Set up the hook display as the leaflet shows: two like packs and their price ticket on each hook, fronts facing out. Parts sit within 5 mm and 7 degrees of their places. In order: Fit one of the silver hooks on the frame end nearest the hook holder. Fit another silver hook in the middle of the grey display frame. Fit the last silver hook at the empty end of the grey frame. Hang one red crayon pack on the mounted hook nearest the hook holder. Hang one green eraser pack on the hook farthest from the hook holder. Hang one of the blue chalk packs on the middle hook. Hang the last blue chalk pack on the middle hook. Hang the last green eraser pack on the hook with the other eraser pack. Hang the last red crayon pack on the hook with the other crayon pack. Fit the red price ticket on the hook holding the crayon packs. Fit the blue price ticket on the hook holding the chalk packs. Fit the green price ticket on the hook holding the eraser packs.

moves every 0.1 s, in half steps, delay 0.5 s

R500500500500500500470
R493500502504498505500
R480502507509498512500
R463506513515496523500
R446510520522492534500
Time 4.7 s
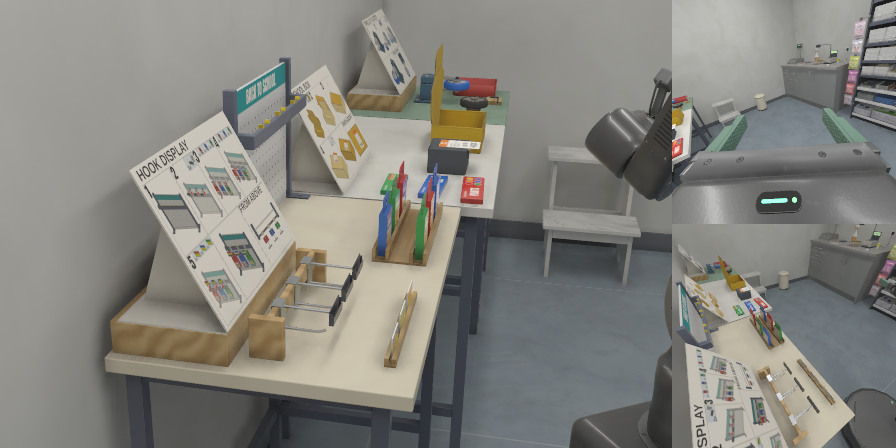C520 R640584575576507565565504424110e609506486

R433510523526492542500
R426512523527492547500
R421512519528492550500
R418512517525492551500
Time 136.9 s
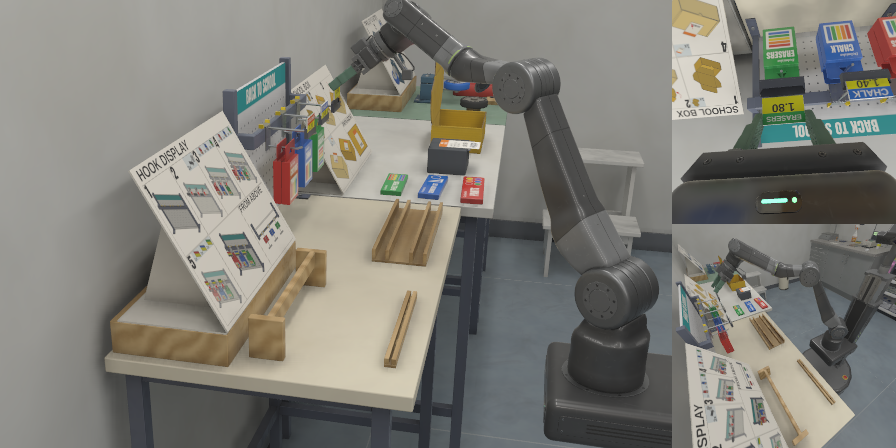C520 R498602744425564517478500403059e591584656

R500514498
R500508496
hold
hold
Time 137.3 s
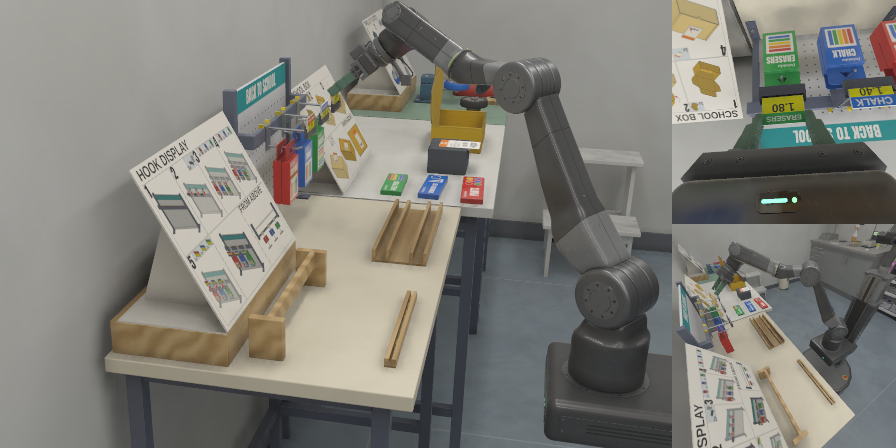C520 R497605744425564517477500403059e591583656

R500498498500500500513
hold
hold
hold
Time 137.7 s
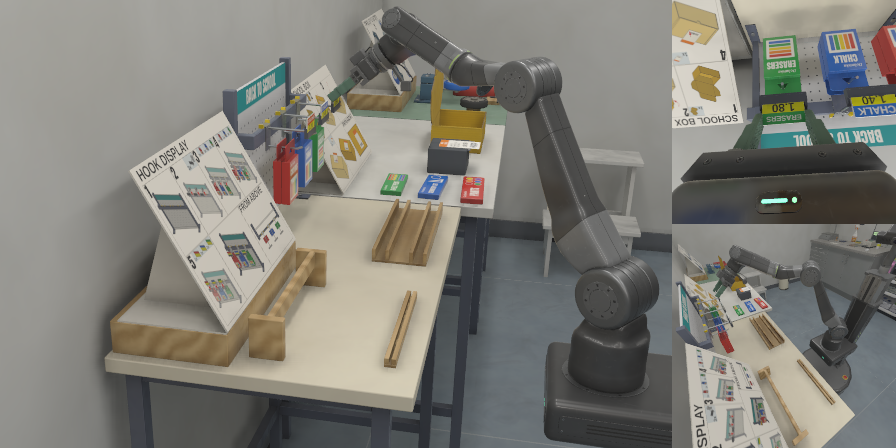C520 R497608744425564517477500403059e591583656

R500498498
hold
R506494496
R520490492
R540486489
R562482479
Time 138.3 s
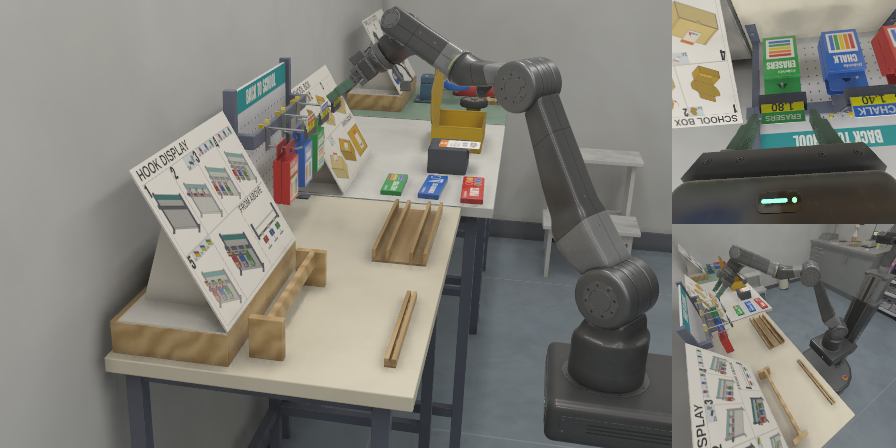C520 R497608744425564517477500403072e591583656

R578480469
R583488455
R577498443
R573504439
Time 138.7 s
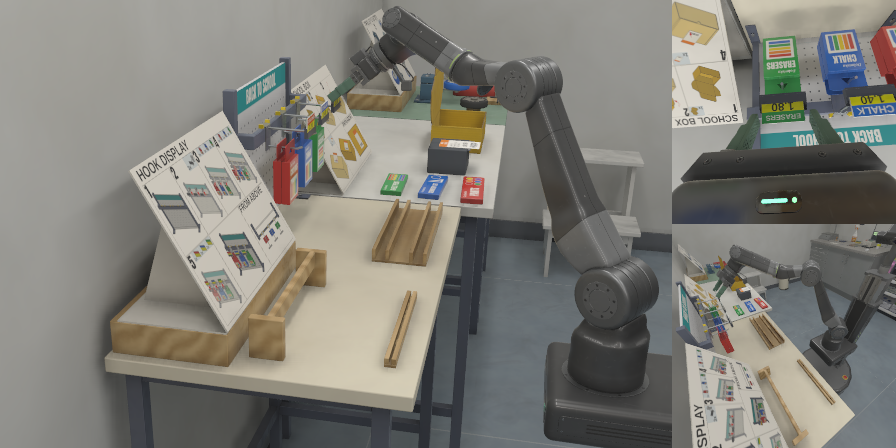C520 R498608744425564517477500403072e592582655

R567506441
R551506455
R534504468
R518502482500500498500
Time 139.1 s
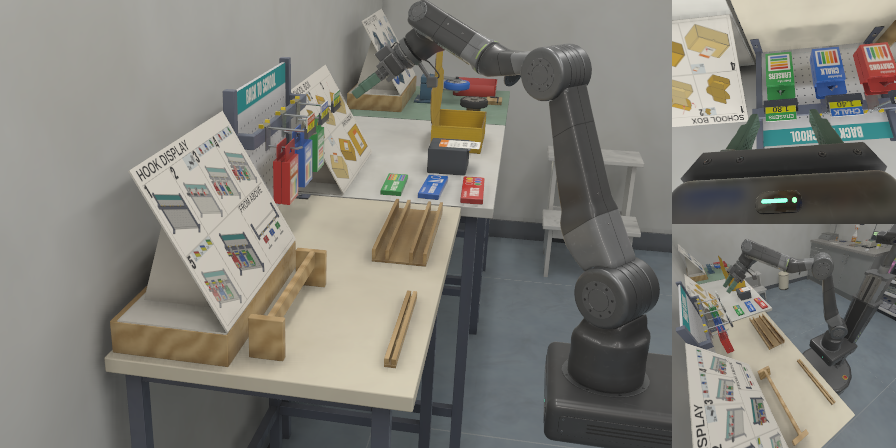C520 R514605737425564517477500403072e604574645

hold
hold
hold
hold
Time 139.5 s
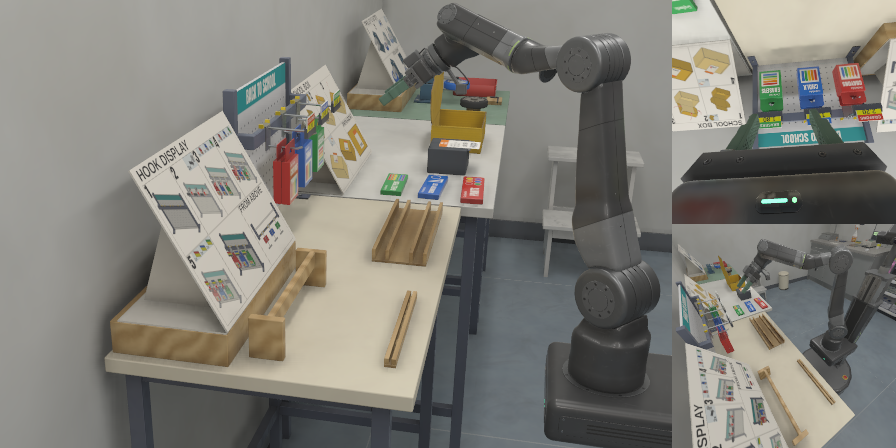C520 R527606726425564518477500403072e615568632

hold
hold
hold
hold
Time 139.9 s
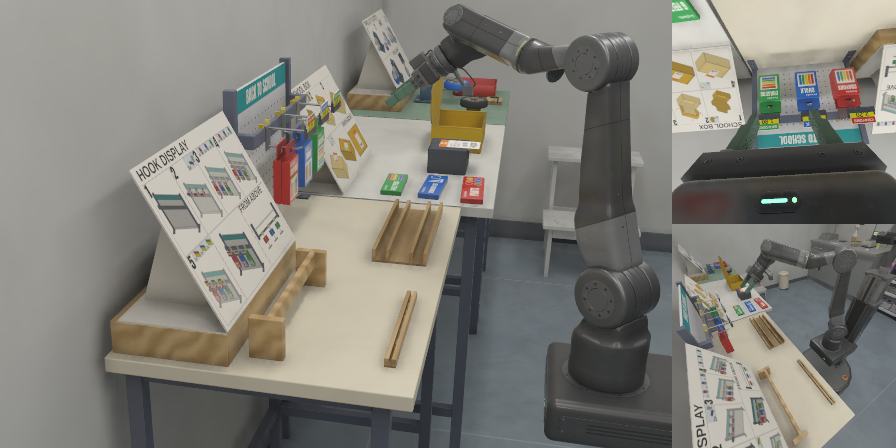C520 R530606724425564518477500403072e617567630

hold
hold
hold
hold
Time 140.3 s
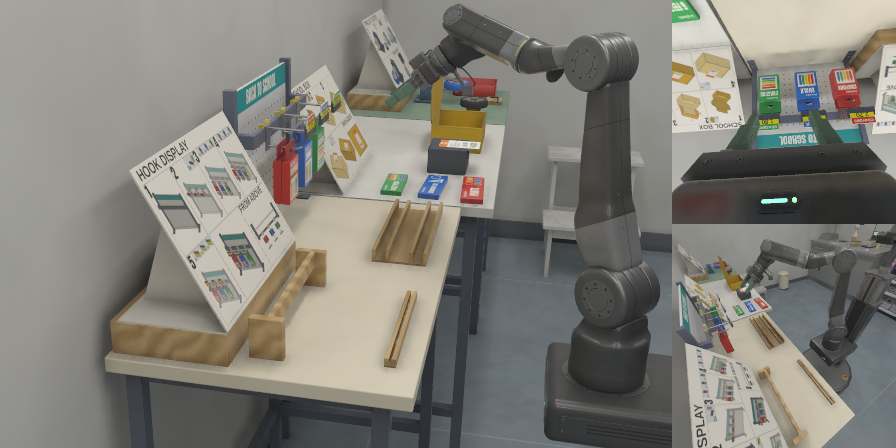C520 R530606724425564518477500403072e617567630

hold
hold
hold
hold
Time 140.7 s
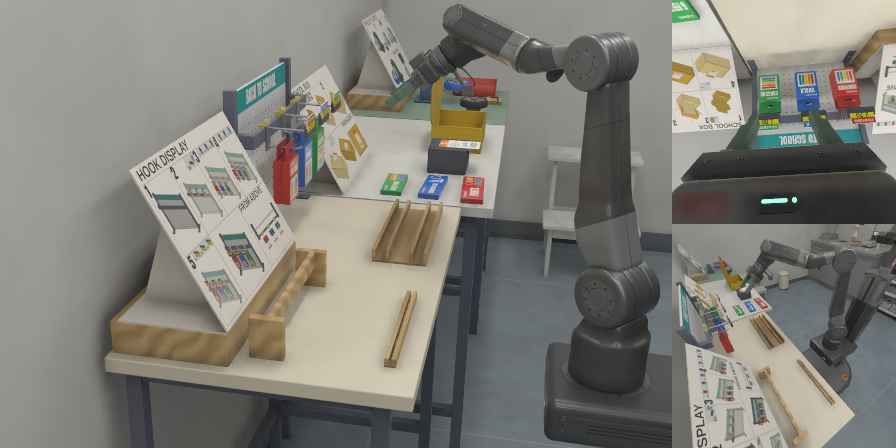C520 R530606724425564518477500403072e617567630

done
